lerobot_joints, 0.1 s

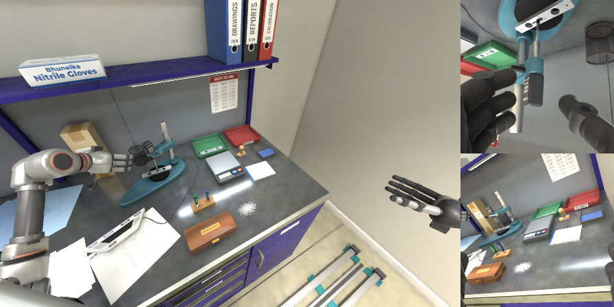R joints 9 31 26 81 -72 86 -145, 544 -421 296, 54 84 -7, 77 -52 -37, 126, tips 0 -75 145, 23 74 147, 0 74 147, -23 74 147. L joints 1 35 38 109 -126 80 70, 541 535 255, 77 -5 -64, 7 100 0, 39, tips 0 29 145, 23 -27 147, 0 -27 147, -23 -27 147. Torso joints 886. Base. Camera 133 16 724, 74 15 -65, 19 -98 0
{"right_j1.pos": 8.9, "right_j2.pos": 31.0, "right_j3.pos": 26.4, "right_j4.pos": 81.5, "right_j5.pos": -71.5, "right_j6.pos": 86.5, "right_j7.pos": -144.5, "right_grip.pos": 100, "right_thumb_x.pos": 0.0, "right_thumb_y.pos": -75.3, "right_thumb_z.pos": 145.1, "right_index_x.pos": 23.0, "right_index_y.pos": 73.6, "right_index_z.pos": 146.7, "right_middle_x.pos": 0.0, "right_middle_y.pos": 73.6, "right_middle_z.pos": 146.7, "right_ring_x.pos": -23.0, "right_ring_y.pos": 73.6, "right_ring_z.pos": 146.7, "left_j1.pos": 0.5, "left_j2.pos": 35.2, "left_j3.pos": 37.5, "left_j4.pos": 108.6, "left_j5.pos": -126.4, "left_j6.pos": 80.2, "left_j7.pos": 69.9, "left_grip.pos": 31, "left_thumb_x.pos": 0.0, "left_thumb_y.pos": 29.3, "left_thumb_z.pos": 144.9, "left_index_x.pos": 23.0, "left_index_y.pos": -27.4, "left_index_z.pos": 146.5, "left_middle_x.pos": 0.0, "left_middle_y.pos": -27.4, "left_middle_z.pos": 146.5, "left_ring_x.pos": -23.0, "left_ring_y.pos": -27.4, "left_ring_z.pos": 146.5, "t1.pos": 885.7, "forward.pos": 0.0, "left.pos": 0.0, "turn_left.pos": 0.0}

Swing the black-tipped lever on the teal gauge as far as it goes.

{"right_j1.pos": 9.0, "right_j2.pos": 31.1, "right_j3.pos": 26.4, "right_j4.pos": 81.6, "right_j5.pos": -71.5, "right_j6.pos": 86.4, "right_j7.pos": -144.3, "right_grip.pos": 100, "right_thumb_x.pos": 0.0, "right_thumb_y.pos": -75.3, "right_thumb_z.pos": 145.1, "right_index_x.pos": 23.0, "right_index_y.pos": 73.6, "right_index_z.pos": 146.8, "right_middle_x.pos": 0.0, "right_middle_y.pos": 73.6, "right_middle_z.pos": 146.8, "right_ring_x.pos": -23.0, "right_ring_y.pos": 73.6, "right_ring_z.pos": 146.8, "left_j1.pos": 0.7, "left_j2.pos": 35.4, "left_j3.pos": 37.5, "left_j4.pos": 108.6, "left_j5.pos": -126.3, "left_j6.pos": 80.4, "left_j7.pos": 69.9, "left_grip.pos": 31, "left_thumb_x.pos": 0.0, "left_thumb_y.pos": 29.2, "left_thumb_z.pos": 145.0, "left_index_x.pos": 23.0, "left_index_y.pos": -27.7, "left_index_z.pos": 146.6, "left_middle_x.pos": 0.0, "left_middle_y.pos": -27.7, "left_middle_z.pos": 146.6, "left_ring_x.pos": -23.0, "left_ring_y.pos": -27.7, "left_ring_z.pos": 146.6, "t1.pos": 882.1, "forward.pos": 0.0, "left.pos": 0.0, "turn_left.pos": 0.0}
